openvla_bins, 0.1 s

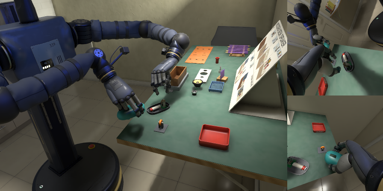R -31 46 752, 37 73 58, 49 38 -78, 49, tips 16 15 124, 25 77 125, 7 79 125, -10 43 56, -22 42 51. L 77 -18 870, 10 99 11, 87 -14 47, 19, tips 15 -23 124, 15 -70 125, 6 -44 74, -10 -40 66, -21 -39 60. Camera 491, -9 -87 -49

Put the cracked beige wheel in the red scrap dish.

123 130 123 128 128 128 89 128 128 128 128 128 128 128 128 128 128 128 128 128 128 128 128 129 129 127 128 126 49 128 128 128 128 128 128 128 128 128 128 128 128 128 128 128
